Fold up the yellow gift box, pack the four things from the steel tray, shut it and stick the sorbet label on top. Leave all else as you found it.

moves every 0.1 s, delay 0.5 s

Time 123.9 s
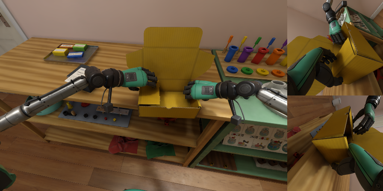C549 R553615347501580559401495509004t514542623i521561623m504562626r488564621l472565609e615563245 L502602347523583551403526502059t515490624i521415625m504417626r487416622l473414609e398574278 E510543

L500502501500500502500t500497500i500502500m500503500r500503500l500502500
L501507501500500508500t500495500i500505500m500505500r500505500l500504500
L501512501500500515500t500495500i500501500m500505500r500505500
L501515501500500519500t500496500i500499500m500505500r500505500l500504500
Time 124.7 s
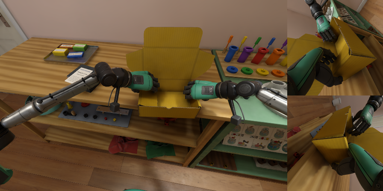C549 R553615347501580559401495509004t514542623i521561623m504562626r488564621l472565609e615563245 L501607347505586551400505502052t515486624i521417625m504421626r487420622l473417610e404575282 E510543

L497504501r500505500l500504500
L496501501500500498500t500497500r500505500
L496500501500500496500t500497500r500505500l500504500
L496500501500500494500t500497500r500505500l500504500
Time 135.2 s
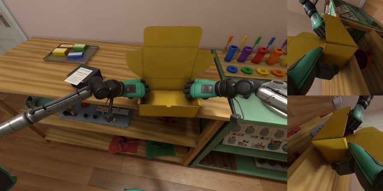C549 R553614350503580560401496510005t514541623i520561624m504562626r488564621l472564610e614563247 L495614351514580559401514504006t513458623i521438624m504437625r488434622l473432610e397575276 E510543

R497500523501504501500 L496501531500503500500t503488496
R498502524501504501500 L496503532501503500500
R498504522501503501500 L496504529501502500500l500501500
R499505514501502500500t501514494 L496507519501501500500
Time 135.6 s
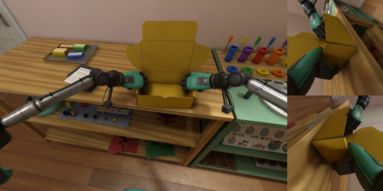C549 R551614360505580560401495515005t514541623i520561624m504562626r488564621l472564610e608565255 L494614364517580558401514509005t513458623i521438624m504437625r488435622l473432610e402574282 E510543

R500507506 L497510508t502488495l500501500
hold
hold
L498510502
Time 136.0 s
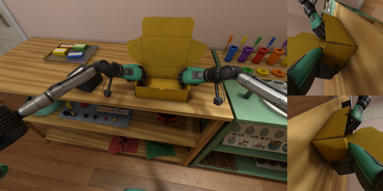C549 R550614369508580559402495519005t514542623i520562624m504562626r488564621l472564610e602566261 L493614377519580557402514514005t513458623i521438624m504437625r488434622l473432609e410574288 E510543

hold
E502500
E517498
E542495
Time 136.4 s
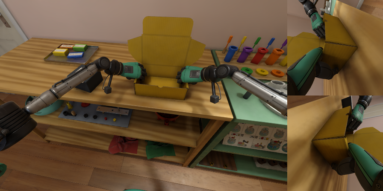C549 R550615371508580559402495520005t514542623i520562624m504562626r488564621l472564610e601567263 L493615379519580557402514514005t513457623i521438624m504436625r487434622l473432609e412574290 E510543

E563492
E567492
E549494
hold
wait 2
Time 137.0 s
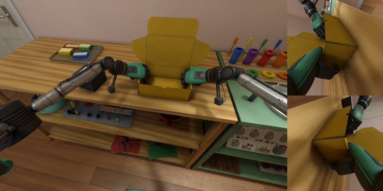C548 R562616366514580558404495529005t514542623i520562624m504562626r488564621l472564610e603567254 L506615379524580555404514523005t513457623i521438624m504436625r487434622l473432609e418575297 E515542

hold
hold
hold
Rt500510496i500499500m500495498 L498508502t501491497m501504499r500503499l500501500
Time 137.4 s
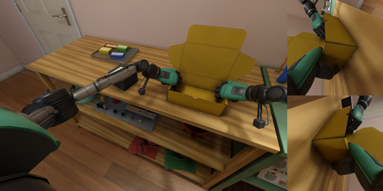C546 R589616351525580555412495547005t514542623i520562624m504562626r488564621l472564610e607568233 L537616374535580549410514541005t513457623i521438624m504436625r487434622l473432609e434575312 E527541

R501502501t500503499m500498499r500499500l500499500 L499507502t500497499i500501500m500501500r500501500
R501501501t500499500i500501500m500501500r500501500l500501500 L499506502501500499500t500501500i500499500m500499500r500499500l500499500
R501497500t500499500i500501500m500501500r500502500l500502500e504496497 L498501502t500501500i500498500
R500480498t500498500i500502500m500502500r500503500l500502500e508489495 L498484500t500502500i500498500m500498500r500498500l500497500
R499461496t500498500i500503500m500502500r500503500l500503500e511483493 L498464497t500502500i500497500m500498500r500497500l500497500
R497448494t500492500i500507500m500505499r500505500l501504500 L498448493t500508500i500494500m500495499r500494500l500494500
R496448491500501501500t500484501i500513501m500510499r500510500l500509499 L494449493t501518501i500487501m500489500r500490500l500490500
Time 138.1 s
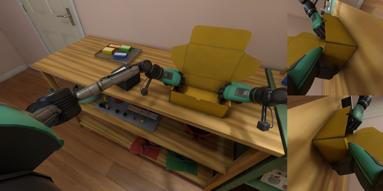C546 R590616350525580554412495548007t514541623i521562624m504563626r487564622l472565610e607567232 L537615374535580549410514542007t512458623i521437624m504436625r487434622l473431609e434575312 E527541

R499454484499506506500t501478501i500519501m500513499r500515500l500512500 L478465503499497500500t502523501i500482501m500485500r500486500l499486500
R502462476498511512500t501479501i500517501m500513500l499514499 L461483515498493500500t502525501i500479501m500483500r500484500l500487500
R506472467497514514500m500508500r500508500l500510500 L451494523498488499500t502523500i500480500m500482500r500484500l500487498
R506480460497514514500i500503500r500502500 L451495526498485499500t501518500i500484500m500485500r500485499l500490497e471488492
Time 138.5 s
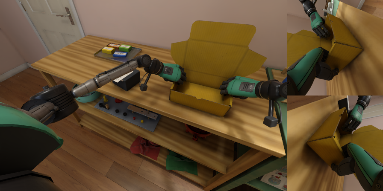C547 R589603348526580555412495548013t514538623i521566624m504566626r487568622l473568610e611561229 L536603372536579549410514542013t512461623i521434624m504433625r487430622l473427609e430571312 E527541

R507486455497514514500i500498500 L453495527497483499500i500492500m500492500r500492499l499492497
R507490454497514515500i500496500r500499500 L454495527496481499500t500506500i500498500m500498500r500498499l499496499
R508492454496515515500i500496500 L455496527496480500500i500503500l499500500
R508494454496515515500 L456497526497480500500t500501500i500504500l500501501
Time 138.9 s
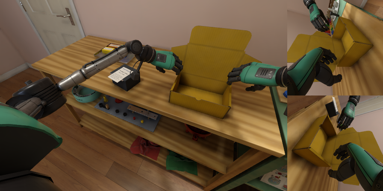C547 R590587339522584550421485559054t515514624i521586625m504581626r487583622l472583609e616556220 L523594377531580551407515533062t514489624i521410625m504413625r487412622l473410609e421567311 E527541

R508495454497514514500 L457498524497481500500
R508496453497514514500 L458498522497481499500
R508497453496514515500 L459498521497481499500
R508498457497513514500 L459499519497480500500
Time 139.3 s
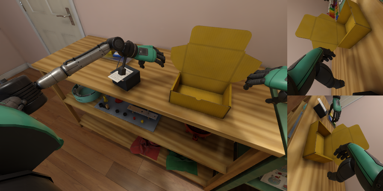C547 R593582320514589543439473575056t515512624i521583625m504582626r487583622l473585609e620551200 L503592389518583553402517507081t515501624i521403625m504405625r487405621l472404606e412562308 E527541

R505499473498509509500 L458499518497480500500
R502500490 L459500516496480500500
L459501515496481499500
L459501514497481499500
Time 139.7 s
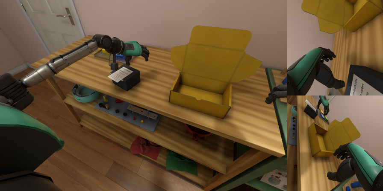C547 R595580300503593538462466586055t515512624i521582625m504582626r487583622l473585609e618541178 L486591399504585553404518479080t515501624i521406625m504406625r487405621l473406607e406558306 E527541

L459500512497481500500e493491496
R500499499 L459500510497480500500
L460499508497480500500
L460501506496481500500
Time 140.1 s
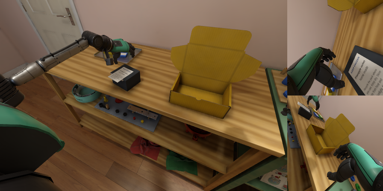C547 R597580293499593536472465589055t515512624i521582625m504582626r487582622l473585609e615536171 L468591405491588547414516452080t515501624i521406625m504406625r487405621l473406607e403555304 E527541

L460501505496481499500
L461502503496481499500
L461501501497480500500
L462501500497480500500
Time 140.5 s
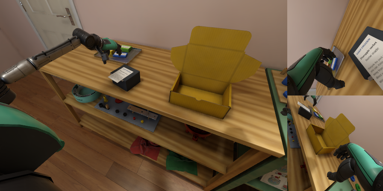C547 R597580293499593536471465589055t515512624i521582625m504582626r487582622l473585609e615536171 L451592410479590539431514429080t515501624i521406625m504406625r487405621l473406607e400553303 E527541

L462501498497481500500
L463501497496481500500
L464501495496480499500
L465501494496480499500
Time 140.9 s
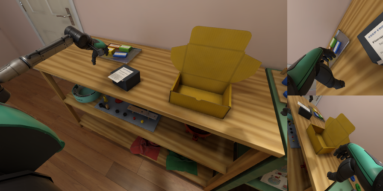C547 R597580293499593536471465589055t515512624i521582625m504582626r487582622l473585609e615536171 L434593411471592527453511412080t515501624i521406625m504406625r487405621l473406607e399551301 E527541

L465501493497481500500
L469501492497482500500
L480501494498488500500
hold
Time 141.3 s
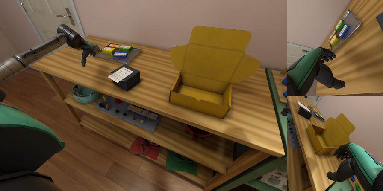C547 R597580293499593536471465589055t515512624i521582625m504582626r487582622l473585609e615536171 L418593410466593513480506402080t515501624i521406625m504406625r487405621l473406607e398550301 E527541

hold
hold
hold
hold
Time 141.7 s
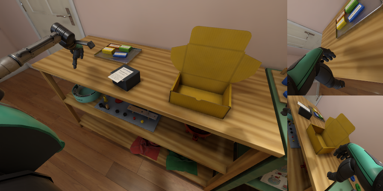C547 R597580293499593536471465589055t515512624i521582625m504582626r487582622l473585609e616536171 L406594406465594501504502400080t515501624i521406625m504406625r487405621l473406607e397549301 E527541

R500499498
hold
R500499499
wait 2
B500502499
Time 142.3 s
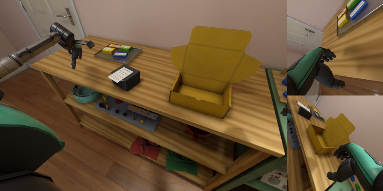C547 R597580293499593536471465589055t515512624i521582625m504582626r487582622l473585609e615536171 L406594406465594500504502400080t515501624i521406625m504406625r487405621l473406607e397549301 E527541

B501507495
L499500500 B501516488
B502525481
B503534475
B504542469
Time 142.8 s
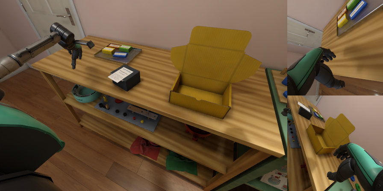C547 R597580293499593536471465589055t515512624i521582625m504582626r487582622l473585609e615535171 L406594406465594500504502400080t515501624i521406625m504406625r487405621l473406607e397549301 E527541

B504549464
B505553460
B506557458
B507560455
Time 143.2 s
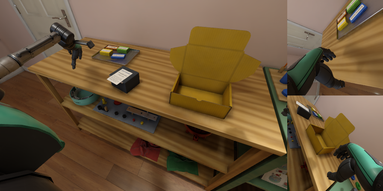C546 R597580293498593536471465589055t515512624i521582625m504582626r487582622l473585609e615535171 L406594407465594501504502400080t515501624i521406625m504406625r487405621l473406607e397549301 E527541

B507561454
B506560455
B506559457
B506556459
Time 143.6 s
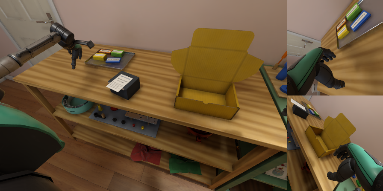C546 R597580293499593536471465589055t515512624i521582625m504582626r487582622l473585609e615535171 L406594406465594500504502400080t515501624i521406625m504406625r487405621l473406607e397549301 E527541

B505551461
B504544466
B503538472
B503530478
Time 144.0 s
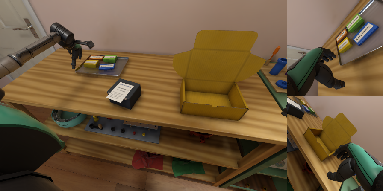C547 R597580293499593536471465589055t515512624i521582625m504582626r487582622l473585609e616535171 L406594406465594500504502400080t515501624i521406625m504406625r487405621l473406607e398549300 E527541

B502521484
B501512491
hold
hold
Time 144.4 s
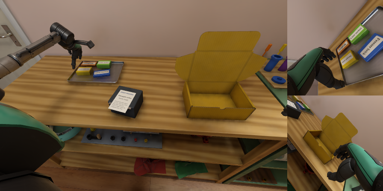C547 R597580293499593536471465589055t515512624i521582625m504582626r487582622l473585609e616535170 L406594406465594500504502400080t515501624i521406625m504406625r487405621l473406607e398549300 E527541

hold
hold
hold
hold
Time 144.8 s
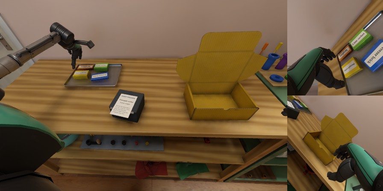C547 R597580293499593536471465589055t515512624i521582625m504582626r487582622l473585609e616535170 L406594406465594500504502400080t515501624i521406625m504406625r487405621l473406607e398549300 E527541

hold
hold
L500515503499502500500
L499529507498503499500
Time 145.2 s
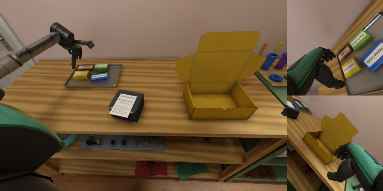C547 R597580293499593536471465589055t515512624i521582625m504582626r487582622l473585609e615535171 L406594406465594500504502400080t515501624i521406625m504406625r487405621l473406607e397549301 E527541

L499525506
L499509503
hold
hold
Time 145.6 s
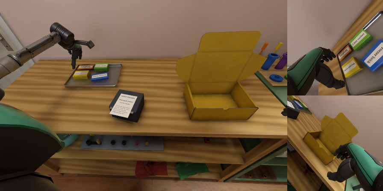C546 R597580293499593536471465589055t515512624i521582625m504582626r487582622l473585609e615535171 L406596407465594500503502400080t515501624i521406625m504406625r487405621l473406607e398550301 E527541

hold
L500500500
L500508500
L500522500
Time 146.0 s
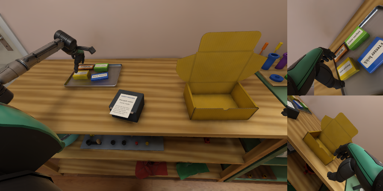C547 R597580293499593536471465589055t515512624i521582625m504582626r487582622l473585609e615535171 L406602408466594499501500400080t515501624i521406625m504406625r487405621l473406607e400553302 E527541

L501528500
L500521500
L500514500
L500511500
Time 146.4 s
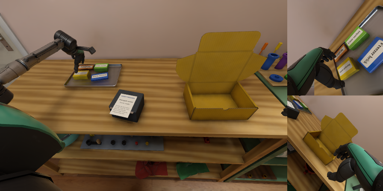C547 R597580293499593536471465589055t515512624i521582625m504582626r487582622l473585609e615535171 L406603408466594500501500400080t515501624i521406625m504406625r487405621l473406607e400553302 E527541

L500508500
hold
L500501500
hold
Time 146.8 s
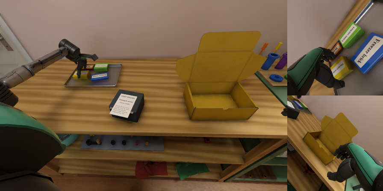C547 R597580293499593536471465589055t515512624i521582625m504582626r487582622l473585609e615535171 L406612408466594500501500400080t515501624i521406625m504406625r487405621l473406607e401556302 E527541

hold
L500501500t500494500i500506500m500505500r500506500l500505502
L500502500
Li500506500m500505500r500506500l500505501
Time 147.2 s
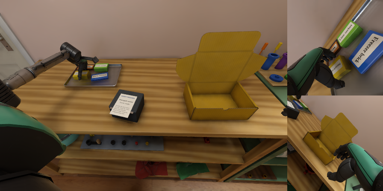C547 R597580293499593536471465589055t515512624i521582625m504582626r487582622l473585609e615535171 L406615408466594500501500400080t515501624i521406625m504406625r487405621l473406607e402557302 E527541

L500501499t500495500i500506500m500505500r500506500l500504500
Lt500495500i500506500m500505500r500506501l500504500
L500501500t500495500i500506500m500505500r500506500l500505500
Lt500495500i500505500m500505500r500505500l500505500
Lt500495500i500505500m500505500r500505500l500505500
Lt500495500i500505500m500505500r500505500l500504500
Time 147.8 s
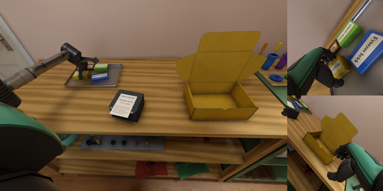C547 R597580293499593536471465589055t515512624i521582625m504582626r487582622l473585609e615535171 L406615408466594500501500400069t515495624i521412625m504411625r487411621l473412609e402557302 E527541

Lt500501500i501500500m500505500r500505500l500505500
L500501500t500501500i500499500m500502500r500505500l500505500
Lt500494500i500502500r500503500l499501500
Lt501486499i500506500r501500500
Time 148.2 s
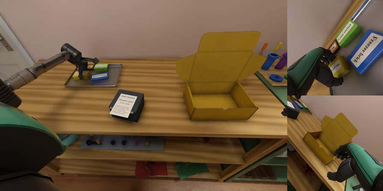C547 R597580293499593536471465589055t515512624i521582625m504582626r487582622l473585609e615535171 L406616408466594500501500400056t515489624i521419625m504417625r487418621l473418609e402557302 E527541

Lt501483498i500508499m500503499r500502500
hold
Lt500485498i499509499m500506499l500502500
hold
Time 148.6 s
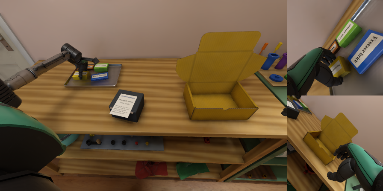C547 R597580293499593536471465589055t515512624i521582625m504582626r487582622l473585609e615535171 L406616409466594500501500400055t515490624i521420625m504421625r487423622l473424609e402557303 E527541

hold
L500493499m501505499
L500485499
L499479500
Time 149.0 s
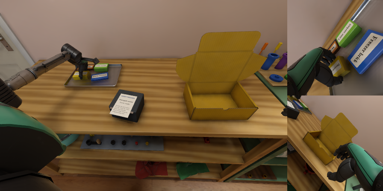C547 R597580293499593536471465589055t515512624i521582625m504582626r487582622l473585609e615535171 L406616409466594500501500400051t515487624i521421625m504421625r487423622l472424609e402557303 E527541

L500477498500501500500
L504472484500507500500
L510467469500514500500m500505499r501503499
L518470458500518500500
L527477455500519500500
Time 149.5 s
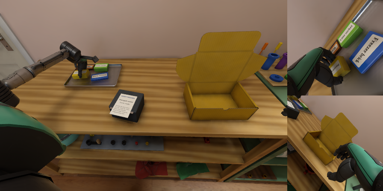C547 R597580293499593536471465589055t515512624i521582625m504582626r487582622l473585609e615535171 L406611408466594500501500400051t516487624i521421625m504421625r487424622l472425609e401556302 E527541

L535484457499518500500
L540488461499518500500
L543491465499518499500e495474484
L544492467499518499500e497483488
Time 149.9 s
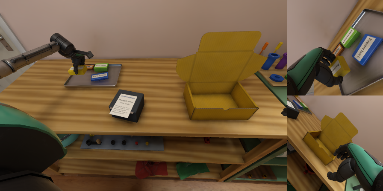C547 R597580293499593536471465589055t515512624i521582625m504582626r487582622l473585609e615535171 L409600398466594506485501401051t516487624i521421625m504421625r488425621l472425609e390542293 E527541

L546493469499518499500
L548494471499518500500
L550494474499518500500
L551495477499518500500
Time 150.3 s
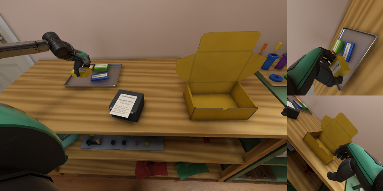C547 R597580293499593536471465589055t515512624i521582625m504582626r487582622l473585609e615535171 L424594382468594514461500408051t516487624i521421625m504421625r488425621l472425609e385525284 E527541

L551496479500518499500
L551497480500517499500
L551497481500517500500
L552497483500518500500t499485498i501509499r500500501
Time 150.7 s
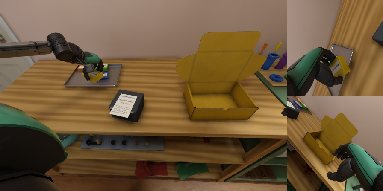C547 R597580293499593536471465589055t515512624i521582625m504582626r487582622l473585609e615535171 L444592370472594521439500421051t516487624i521421625m504421625r488425621l472425609e385523283 E527541

L552498484500518500500
L552498485499517499500
L552498486499517499500r500502500
L553498488500518500500e530540525
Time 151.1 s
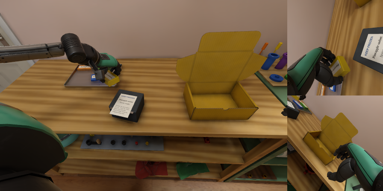C547 R597580293499593536471465589055t515512624i521582625m504582626r487582622l473585609e615535171 L465590362479594527421500439051t516487624i521421625m504421625r488425621l472425609e387531288 E527541

L553499488501518500500
L553499488500518500500
L553500489500517499500
L553499491500517499500
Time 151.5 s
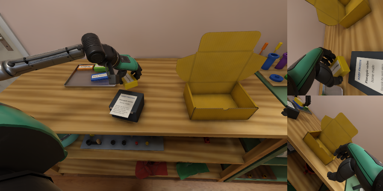C547 R597580293499593536471465589055t515512624i521582625m504582626r487582622l473585609e615535171 L487589356486594531408500460051t515487624i522421625m504420626r488425622l472425609e394549297 E527541

L553499491500515500500
L554499492500511500500
L554500492500506499500t501485499i499509499
L554500493
